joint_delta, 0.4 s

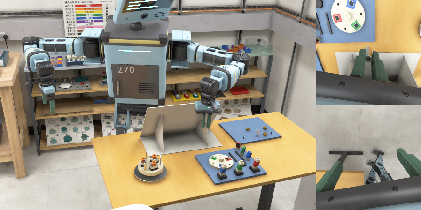R joints 99 92 -91 128 -94 86 91, 304 -431 225, 0 -1 -100, -81 -58 1, 110. L joints 96 70 -89 111 -94 86 47, 416 375 213, 1 0 -100, 11 -99 0, 13. Torso joints 496. Base. Camera 1931 186 1074, -89 -3 -45, -4 100 2

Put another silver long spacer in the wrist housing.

R502502503502502501499500 L505319489450488501631494 T499
